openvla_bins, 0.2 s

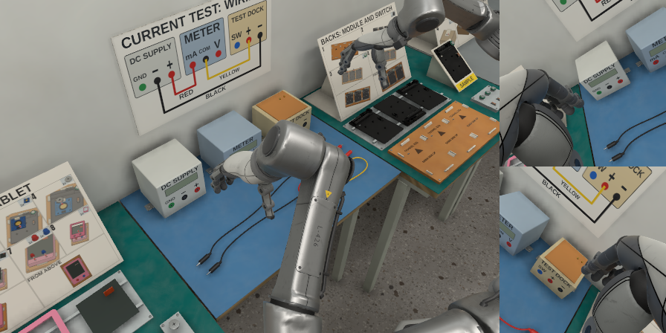R 304 -242 1111, 3 70 71, -76 -45 48, 104, tips 9 -10 133, 25 112 135, 7 113 135, -11 113 131. L -2 60 840, 3 70 71, 76 45 -48, 104, tips 9 10 133, 25 -112 135, 6 -113 135, -11 -113 131. Base. Camera 951, -3 -70 -71

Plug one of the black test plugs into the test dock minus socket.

128 128 128 128 128 128 255 128 128 128 128 128 128 128 128 128 128 128 128 128 128 128 128 128 128 255 128 128 128 128 128 128 128 128 128 128 128 128 156 166 119
